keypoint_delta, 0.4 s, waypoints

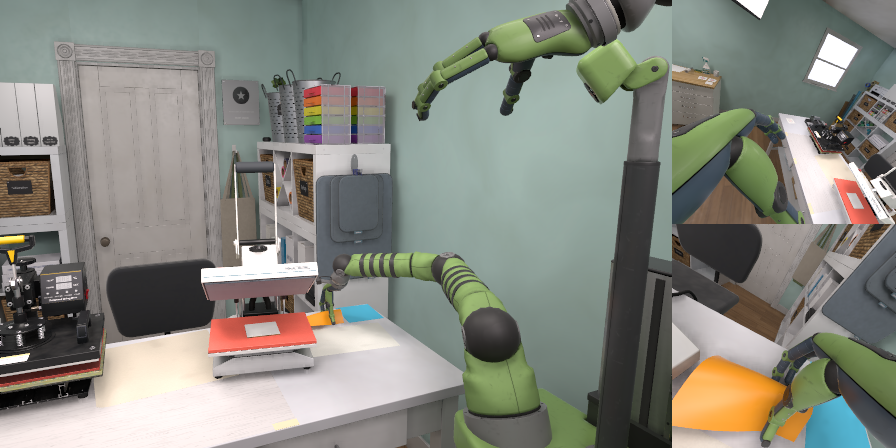R -25 664 1695, -1 100 1, -31 -1 95, 54, tips 16 -6 144, 30 51 143, 7 76 146. L 170 -33 642, -33 64 69, 90 0 43, 118, tips 15 27 141, 23 -110 144, 6 -110 144. Camera 681, 0 18 98, 100 0 0

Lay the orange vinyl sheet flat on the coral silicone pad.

R500503500497499510504500488t501504501i500501501m500483502 L500500500
